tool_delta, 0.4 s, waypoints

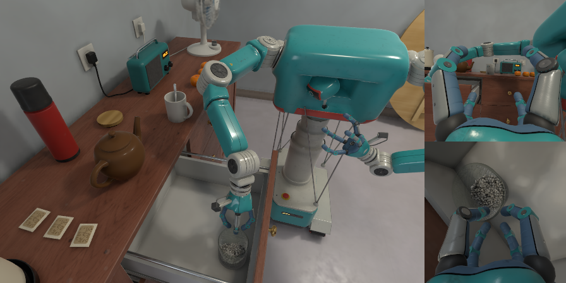R 62 675 365, -6 94 -34, 13 35 93, 29, tips 0 -21 123, 21 0 122, 0 21 123, -21 0 123. L 411 517 619, -82 -52 24, 56 -65 52, 111, tips 0 63 123, 62 0 123, 0 -62 123, -62 0 123. Camera 770, -1 67 74, 100 2 0

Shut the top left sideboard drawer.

R495486440500500500498t500500500i498500501m500498500r502500500 L500500500500500500501t500500500i500500500m500500500r500500500
